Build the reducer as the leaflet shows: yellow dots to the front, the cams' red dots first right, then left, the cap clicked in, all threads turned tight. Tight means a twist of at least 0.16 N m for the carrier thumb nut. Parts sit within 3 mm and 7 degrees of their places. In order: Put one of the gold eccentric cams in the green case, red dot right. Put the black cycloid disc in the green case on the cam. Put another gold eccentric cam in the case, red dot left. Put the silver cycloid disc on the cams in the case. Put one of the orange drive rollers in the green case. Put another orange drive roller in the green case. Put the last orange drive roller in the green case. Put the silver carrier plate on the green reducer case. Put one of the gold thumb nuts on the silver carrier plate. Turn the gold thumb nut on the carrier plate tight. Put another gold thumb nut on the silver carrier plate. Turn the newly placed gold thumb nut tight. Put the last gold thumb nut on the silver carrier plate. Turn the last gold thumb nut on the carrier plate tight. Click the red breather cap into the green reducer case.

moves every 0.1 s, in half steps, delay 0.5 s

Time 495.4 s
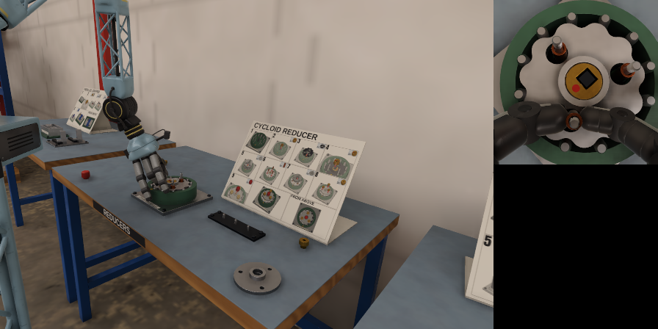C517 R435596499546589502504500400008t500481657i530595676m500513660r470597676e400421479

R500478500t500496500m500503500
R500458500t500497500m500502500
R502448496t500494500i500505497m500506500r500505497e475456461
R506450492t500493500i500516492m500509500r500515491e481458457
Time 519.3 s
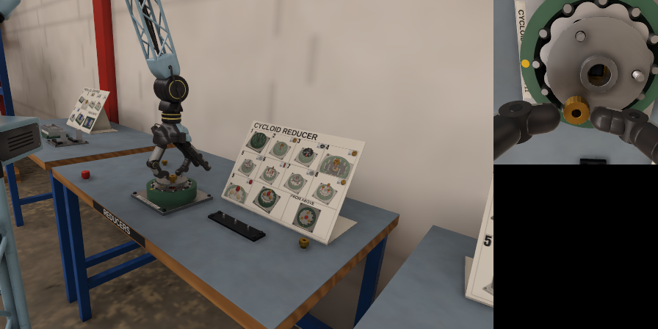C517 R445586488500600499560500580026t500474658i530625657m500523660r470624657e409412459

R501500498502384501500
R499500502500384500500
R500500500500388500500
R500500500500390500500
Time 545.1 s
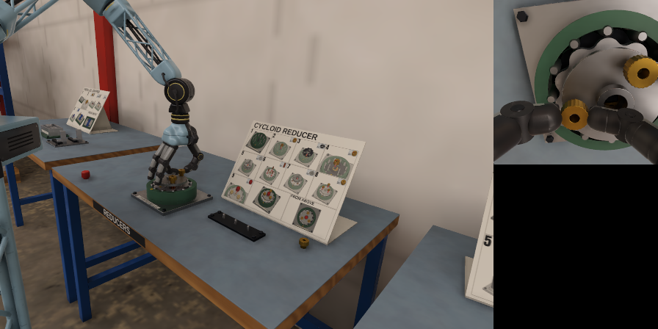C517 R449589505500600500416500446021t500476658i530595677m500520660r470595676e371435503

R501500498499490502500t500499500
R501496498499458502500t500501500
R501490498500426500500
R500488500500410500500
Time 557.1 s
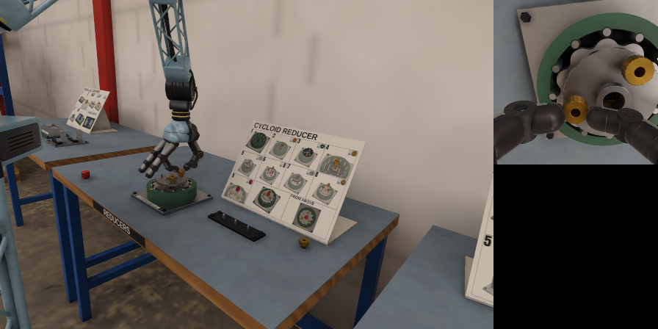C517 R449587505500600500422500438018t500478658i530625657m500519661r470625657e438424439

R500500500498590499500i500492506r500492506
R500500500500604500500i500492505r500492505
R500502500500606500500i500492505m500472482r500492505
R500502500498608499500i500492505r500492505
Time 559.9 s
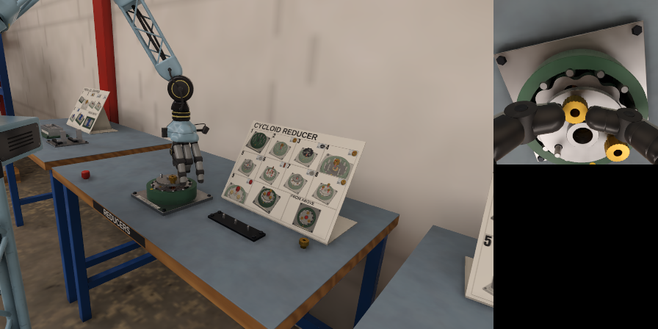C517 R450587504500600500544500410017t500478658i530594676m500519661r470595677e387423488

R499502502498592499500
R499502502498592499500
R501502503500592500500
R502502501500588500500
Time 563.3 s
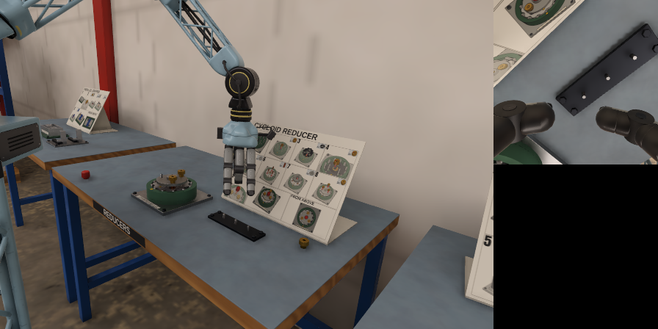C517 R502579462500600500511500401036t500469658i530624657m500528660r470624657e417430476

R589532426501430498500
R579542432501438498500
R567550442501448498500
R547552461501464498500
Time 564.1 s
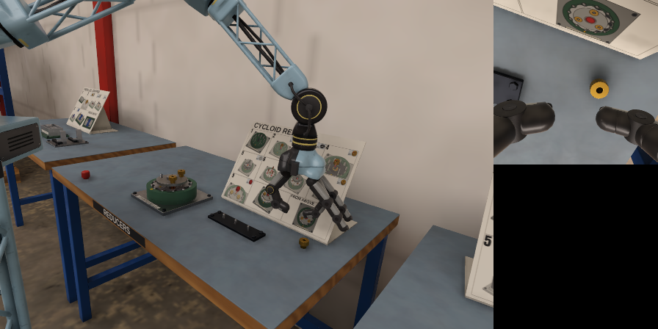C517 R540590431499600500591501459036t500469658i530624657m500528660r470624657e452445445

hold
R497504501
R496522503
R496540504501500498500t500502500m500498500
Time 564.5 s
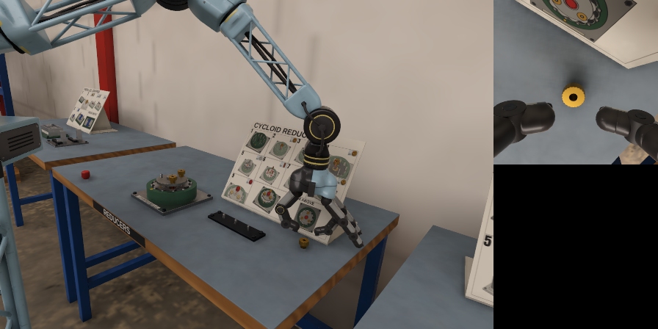C517 R545598427499600500596501472036t500469658i530624657m500528660r470624657e459454439

R496542503t500505500m500495500
R498530499
R500512500t500504500m500495500
R500504500t500503500m500495500
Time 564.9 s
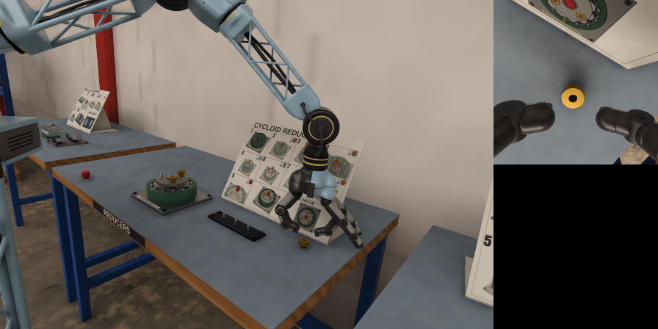C517 R545599427500600500596500472036t500469658i530624657m500528660r470624657e459454439

Rt500503500m500495500
Rt500503499m500495500
Rt500499499m500499499
Rt500501498i500498502m500496497r500498502
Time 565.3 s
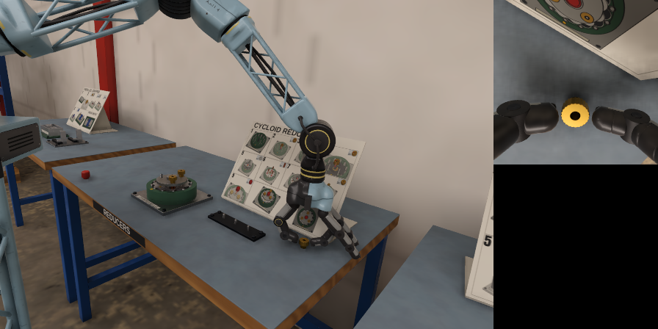C517 R545607427500600500596500472028t500473658i530624657m500524660r470624657e462458439

R499496502t500503498i500493506m500492496r500493506
R499470502t500506497m500491495
R497438501498496499500i500492506m500492497r500492506
R494408504498492499500t500507498i500492506m500491497r500492506
R487392509500486500500t500506498i500492506r500492506
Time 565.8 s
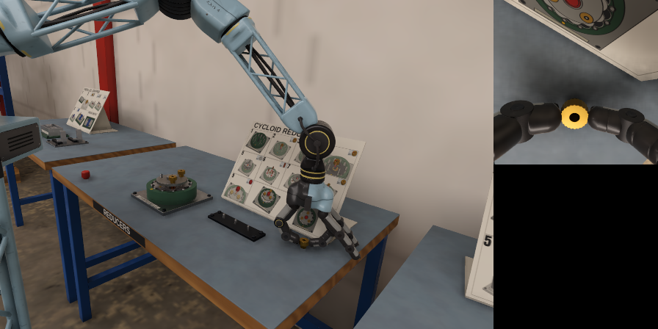C517 R545607427500600500596500472022t500475658i530624657m500521661r470624657e462459439

R479384514500474500500i500492505r500492505e452422502
R469384520499462502500i500492505m500490496r500492505
R453390530499446502500i500492505r500492505
R440398539499430502500i500492505r500492505
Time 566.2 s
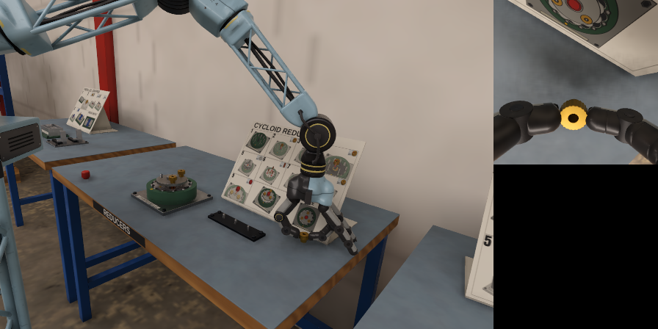C517 R545601427501600500596499473020t500475657i530618663m500519659r470618663e459454439

R426412548499412502500i500493504r500492505
R416430556498400504500
R411450560498394504500
R408466561498390504500i500498501m500490495r500499500
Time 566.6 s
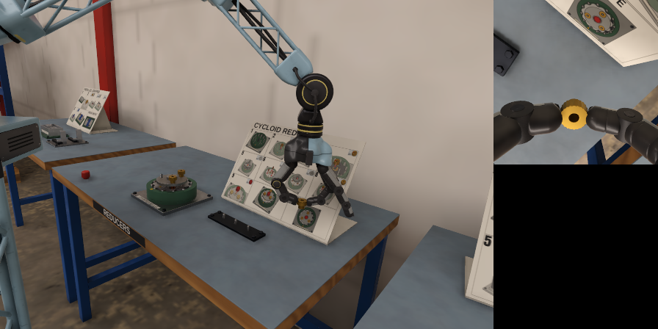C517 R540577430502600500600498491020t500476658i530608670m500519660r470608669e449437439

R407480560499390502500
R407490560501390503500
R408500561499390502500i500498500r500498501
R408506561499390502500
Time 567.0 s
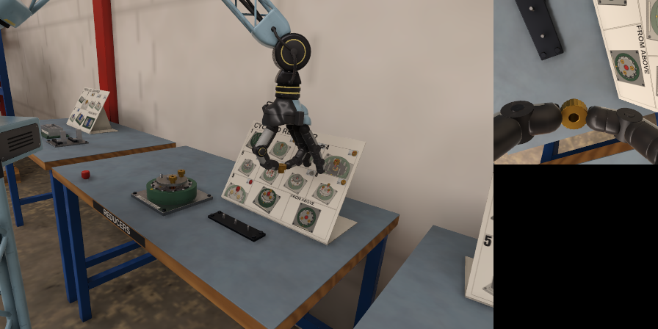C517 R525558440502600500586498551020t500476658i530600674m500519660r470599675e433418435

R408514563499390502500
R407518560501390503500i500498501r500498500
R407524560501392503500
R409528559501392503500
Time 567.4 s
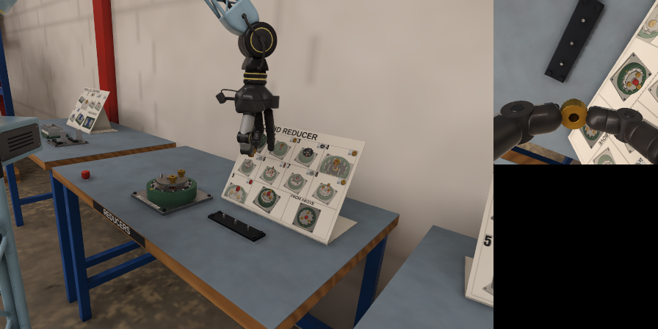C517 R505553453501600500521500598020t500476658i530598675m500519660r470598675e422407430

R408532561499390502500
R407536560499390502500
R407540560502392501500
R408544559502392501500
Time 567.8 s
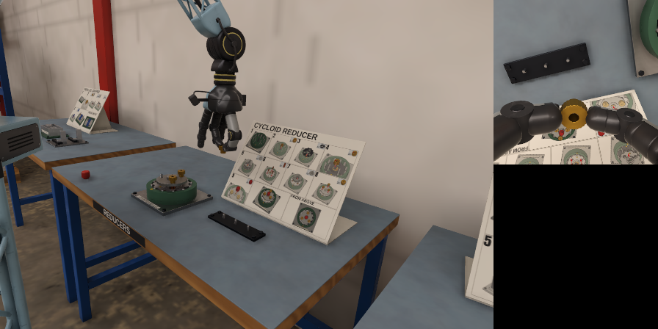C517 R485556466501600500442501581020t500476658i530596675m500519660r470596676e416403427

R409546559501392503500
R410548562501394503500
R417550554502402501500
R426548548502412501500
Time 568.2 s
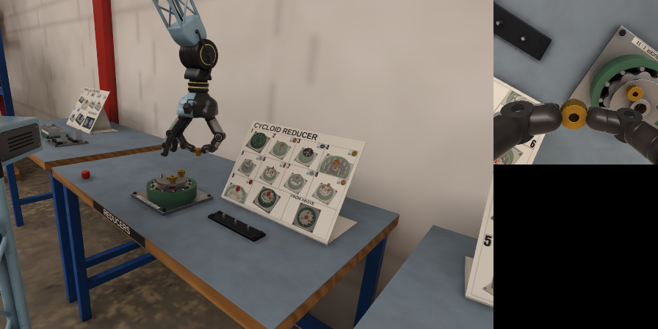C517 R465563479501600499401501512020t500476658i530594676m500519660r470595676e416403428

R444540535502436501500e531532527
R467532521502462501500e534530513
R487518509502484501500e523518503
Re510508498
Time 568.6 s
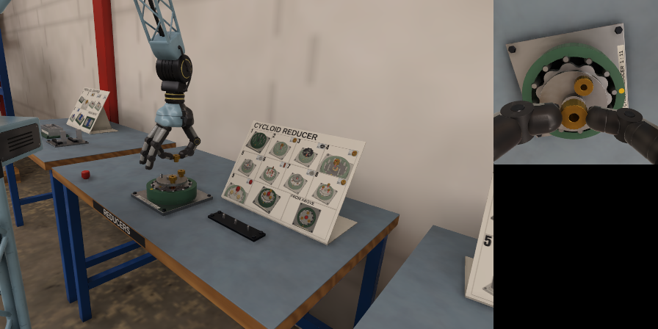C517 R446573491500600499423500436020t500476658i530594676m500519660r470595676e420408434

R500498500500500500500
hold
hold
R500512500
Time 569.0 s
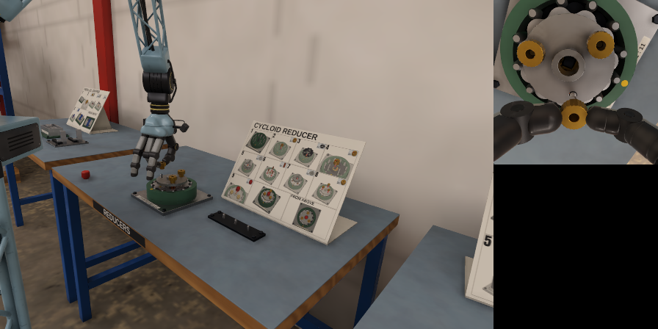C517 R433582499500600500464500407020t500476658i530594676m500519660r470595676e426414440

R500524500497500501500
R502524501
R500518500
R498512499
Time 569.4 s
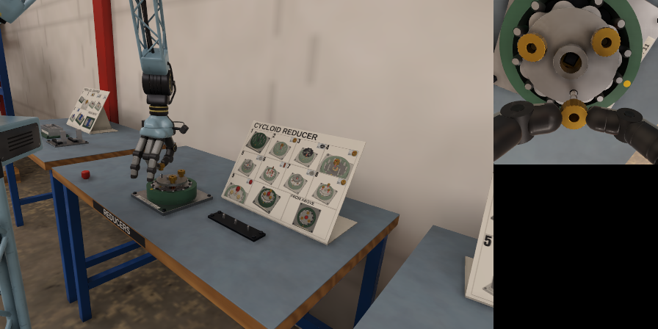C517 R433583499500600500466500406020t500476658i530594676m500519660r470595676e427415440

R500510500
R500506500
hold
hold
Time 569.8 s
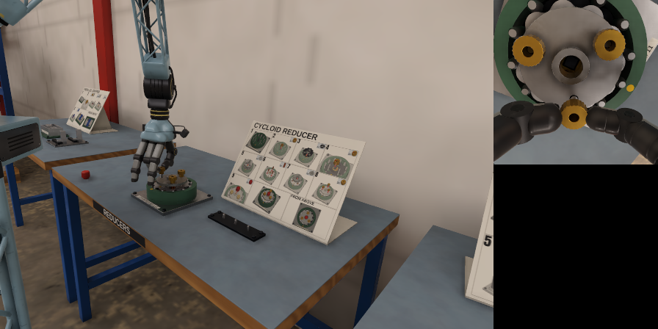C517 R433587500500600498466498406020t500476658i530594676m500519660r470595676e429418443

R500502500499544497500
R500502500499586497500
R499502502501606498500
R502502501501612498500
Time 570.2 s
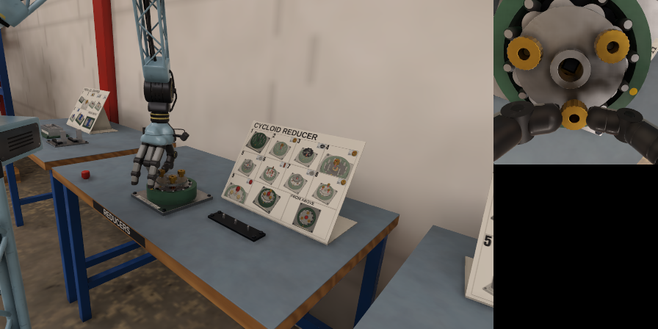C517 R433589500500600499466499406020t500476657i530594676m500519660r470595676e430419444

R502500501501616498500
R502500501501618498500
R502502501500620500500
R502502501500620500500
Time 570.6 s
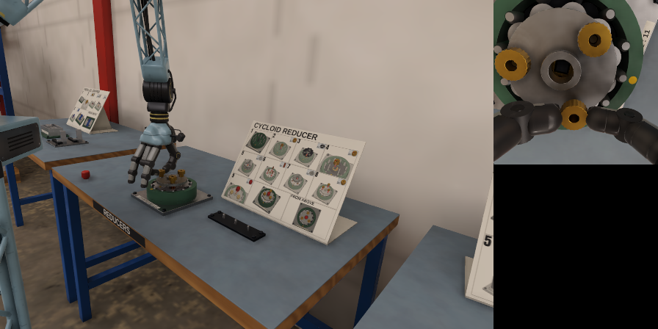C517 R433589500500600498439499421020t500476657i530594676m500519660r470595676e426417448

R502502501500620500500
R503502499500620500500
R503502499498620499500
R501502498498620499500e455502540
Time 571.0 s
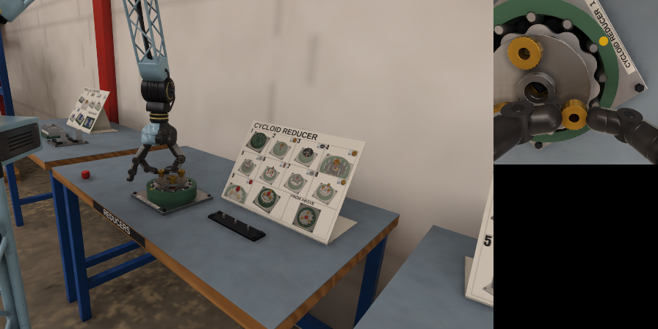C517 R433589500500600500400500494020t500476658i530594676m500519660r470595676e417415456

R501500498500618500500
R501500498500618500500
R501502498500618500500
R501502498498618499500
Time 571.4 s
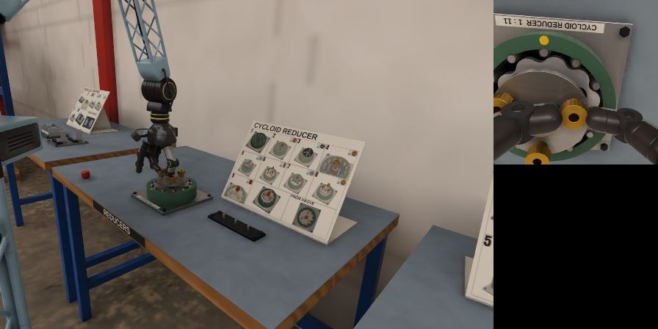C517 R433589500500600500433500575019t500476657i530594676m500519660r470595676e409414462

R501500498498618499500
R499502497501618498500e451510540
R499502497501616498500
R498500499500614500500
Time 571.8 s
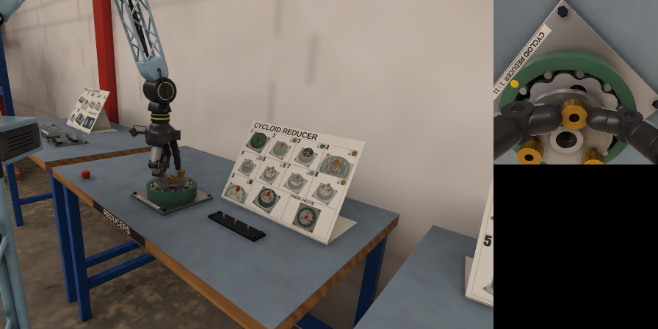C517 R434589500500600500517500599020t500476658i530594676m500519659r470595676e400414470

R498500499500610500500
R500502500498606499500
R500502500498602499500
R499500502500600500500
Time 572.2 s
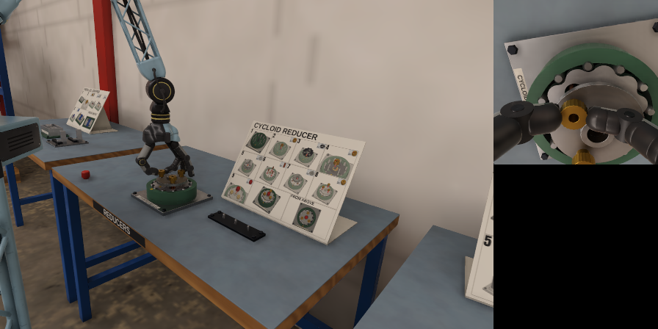C517 R434589500500600500588500548020t500476658i530594676m500519659r470595676e391415477

R500500500500598500500
R499500502500596500500
R499502502499596497500
R499500502498594499500
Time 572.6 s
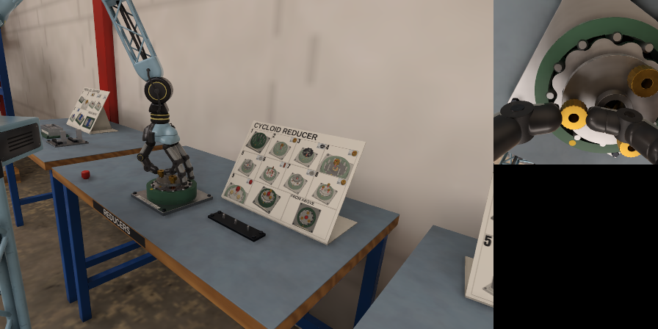C517 R434589499500600500594500467020t500476658i530594676m500519659r470595676e380419485

R499500502500592500500
R501502503500590500500
R501500503500588500500e460532531
R501500503500588500500
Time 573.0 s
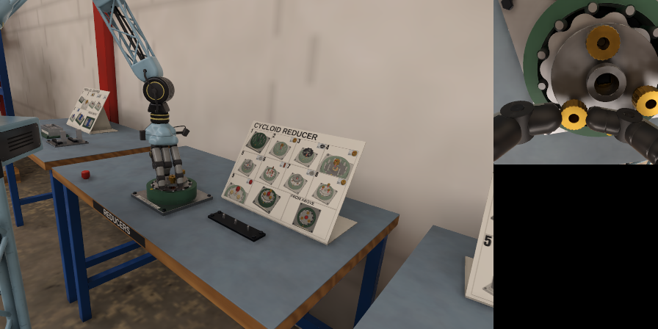C517 R433589499500600500547500411020t500476658i530594676m500519660r470595676e371423492

R501502503500588500500t500504499m500492496
R501502503500586500500t500501500m500497499
R501502503498584499500t500499500m500499500
R501500503498572499500m500501500
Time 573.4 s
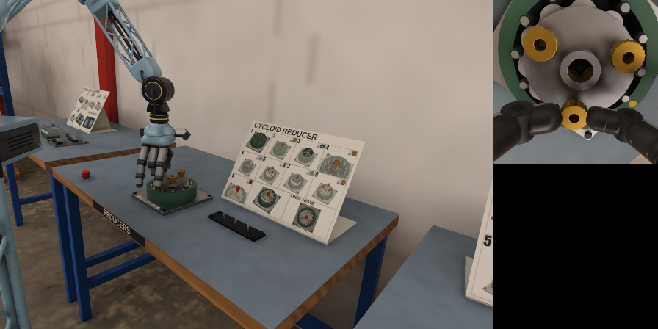C517 R433589499500600500478500402020t500476658i530594676m500519660r470595676e363428498

R502502501500542500500t500499500
Rt500498500
R502502496t500497500i500502499m500501499r500502499
Rt500496500
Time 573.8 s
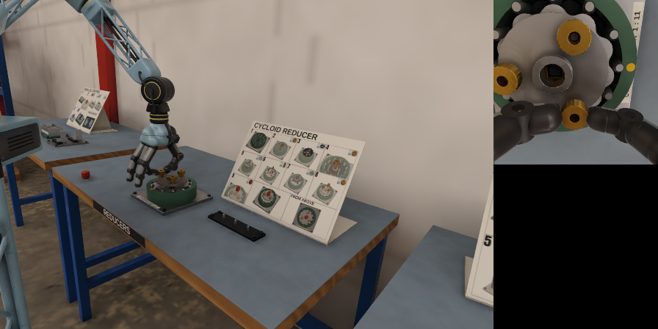C517 R433589500500600500423500437020t500476658i530594676m500520660r470595676e356434504

R502502496499488502500t500496500m500501499e505504503
R504498496499456502500t500496500m500501500
R504494497499424502500t500496501
R503492499499410502500t500498501
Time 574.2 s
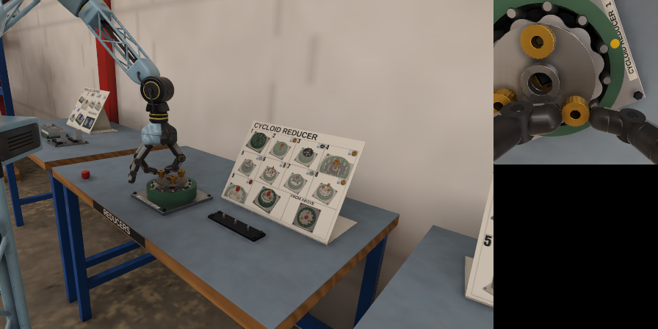C517 R433589500501600500406501467022t500476658i530594676m500521660r470595676e352437506

R501492498499408502500t500501500
R500492500500408500500t500502500m500499500
R500494500500410500500i500504498m500500501r500504498
R500496500500410500500t500502500i500515492m500501500r500513493e528476476
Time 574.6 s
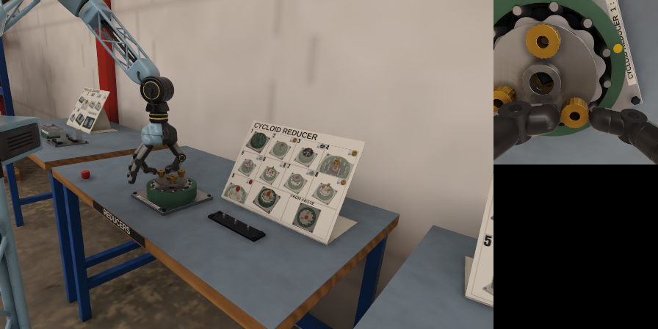C517 R433589500501600500411501454026t500473657i530596676m500522659r470596675e353436505

R500500500500408500500i500520489m500501500r500516491
R500500500500408500500i500519488r500520488
R500498500499406502500i500514490r500516489
R498500499499404502500i500509492r500511491
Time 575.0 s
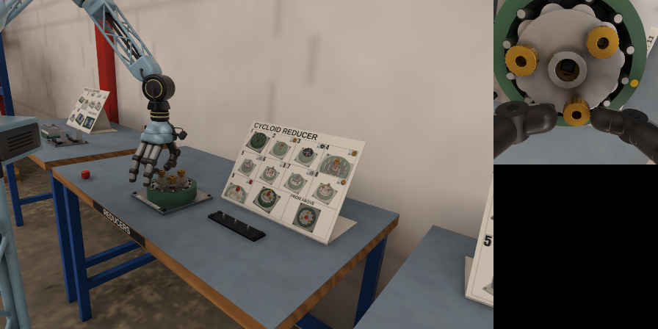C517 R433587500500600500460500408027t500472657i530596676m500523660r470596675e360429499

R498500499500402500500i500506494
R499500497500402500500r500505496
R500498500502400501500i500503498r500505496
R500500500501398503500
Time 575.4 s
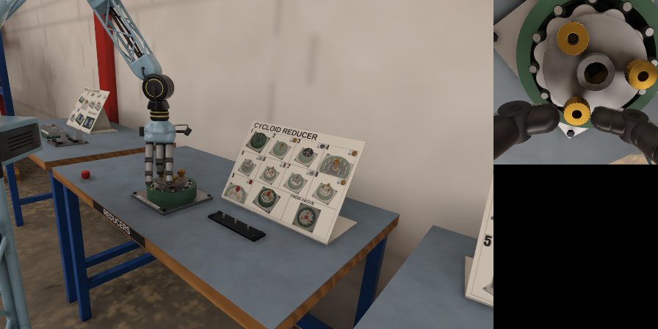C517 R433587500500600500528500404026t500474657i530614666m500524660r470612666e367423494

R501500498499396502500r500504496
R498500499500394500500r500502498
R500498500500392500500
R501498498500388500500
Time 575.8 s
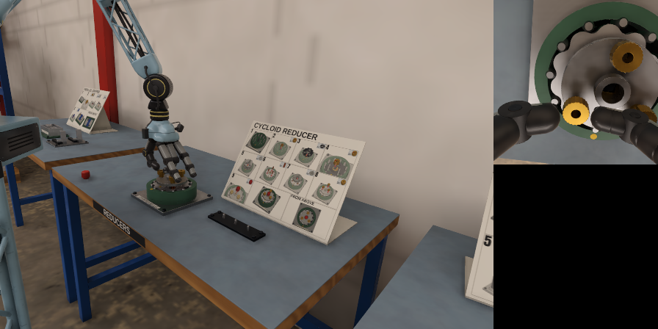C517 R433587500501600500585499448026t500474657i530623658m500524660r470619662e376418487

R500500500501386503500
R500500500501384503500
R501500498500384500500
R498500499500382500500
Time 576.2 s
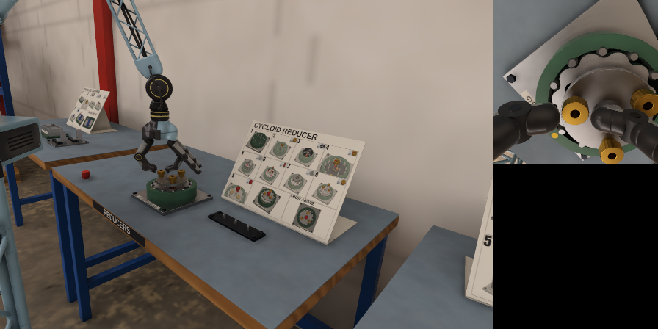C517 R433587500500600500597500524026t500474657i530625657m500524660r470624657e386415479

R500500500499382502500
R503500499501384503500
R500500500501384503500e539500468
R498500499500382500500
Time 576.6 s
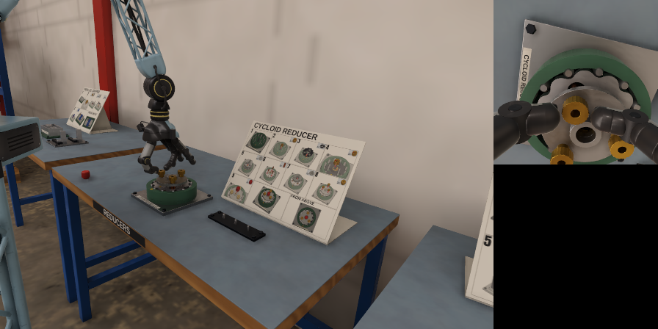C517 R433587500500600500545500590026t500474657i530625657m500524660r470625657e395413471

R497500501500382500500
R500500500502384501500
R503500499501384503500
R501500498499382502500m500499500
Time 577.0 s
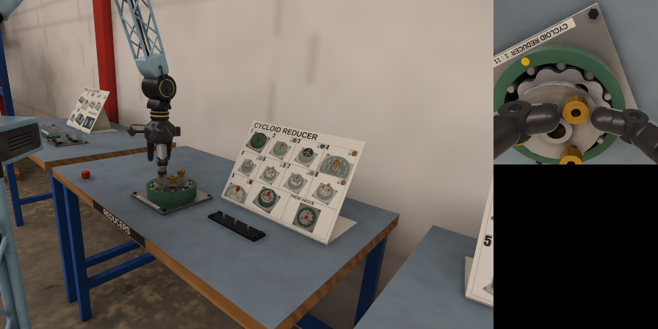C517 R433587500500600500458500591026t500474657i530625657m500524660r470625657e404412464

R500500500500384500500t500504500m500496500
R500500500502388501500t500505500m500495500
R500500500502422501500m500495500
R500500500502468501500t500504500m500495500
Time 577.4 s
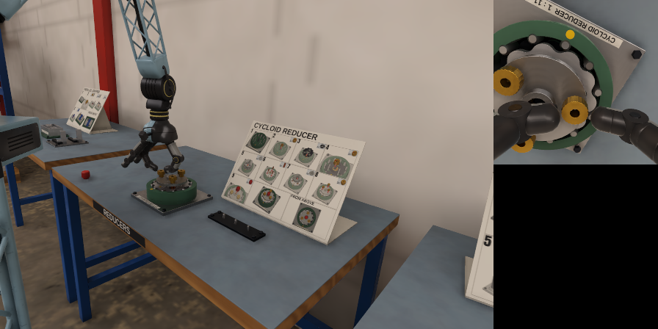C517 R433587500500600500403500524026t500474657i530625657m500524660r470625657e412413457

Rm500501500
R500500500500502500500t500501499i500499501m500495498r500498502
R500502500500504500500i500498502m500495497r500496504
R500502500500536500500t500502498i500496503m500493497r500495504
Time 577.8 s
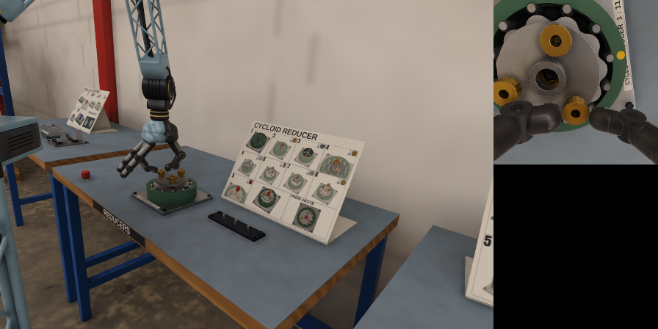C517 R433587500500600500420500440021t500476657i530625657m500521660r470625657e422415449

R500502500500580500500i500496503m500494498r500497503
R499500502498608499500
R499500502498618499500i500496503
R501502503500620500500t500503499i500496503m500493498r500502499
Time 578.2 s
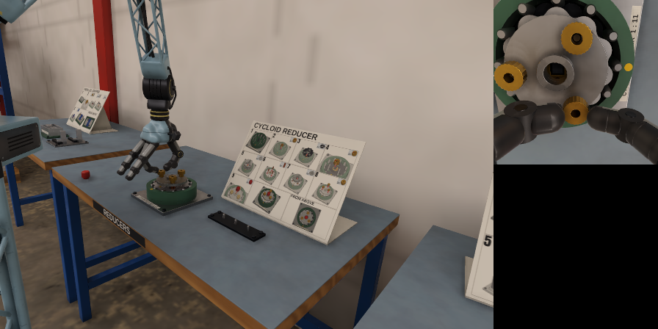C517 R433587500500600500429500429019t500478658i530625657m500520660r470625657e424415447

R502502501500620500500t500504498i500495504
R502500501498618499500m500492497
R502502501498618499500i500497502r500497502e451498543
R502502501499618497500t500504498r500495503
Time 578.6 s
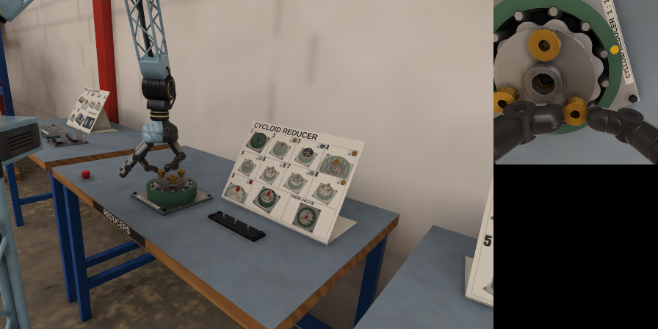C517 R433587500500600500404500472018t500478658i530620661m500519660r470618663e419414452

R503502499499618497500t500505498i500498501m500491497r500495504
R503502499500618500500t500506497i500499501m500490496r500496503
R503502499500618500500
R503502499498618499500i500498502m500489495r500497502
